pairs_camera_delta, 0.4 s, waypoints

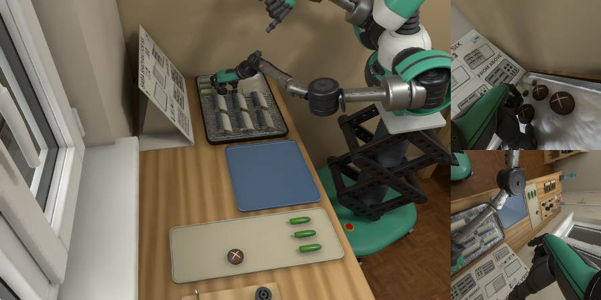R 120 -411 1098, -70 35 63, 17 93 -32, 72, tips 15 -12 123, 15 105 124, 6 43 74, -10 40 66, -21 40 59. L -11 -244 1517, -19 65 73, 93 37 -8, 31, tips 16 -15 108, 16 -79 108, 6 -44 73, -10 -41 64, -21 -39 58. Base. Camera 890, 0 -72 -70

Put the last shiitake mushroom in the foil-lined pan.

R: position x=+0 y=+0 z=+0 rotation rx=+0.0 ry=+0.0 rz=+0.0 | L: position x=+0 y=-29 z=-59 rotation rx=+0.5 ry=-0.7 rz=-0.3 grip=+3 thumb thumb_x=-1 thumb_y=+3 thumb_z=+2 index index_x=-1 index_y=-1 index_z=+2 middle middle_x=+0 middle_y=+0 middle_z=+1 ring ring_x=+0 ring_y=+1 ring_z=+2 little little_x=+0 little_y=+0 little_z=+1 | base forward=+0 left=+0 turn_left=+0.0
